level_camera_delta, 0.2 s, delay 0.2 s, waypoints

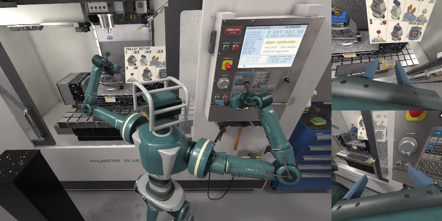R 308 433 761, -35 39 85, 88 -17 45, 110. L -329 407 1091, 29 62 72, 93 -1 -37, 46. Base. Camera 1886, -2 55 83, 100 3 0

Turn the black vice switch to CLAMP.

R499499501500500500500 L498500501500500500500 B511473511
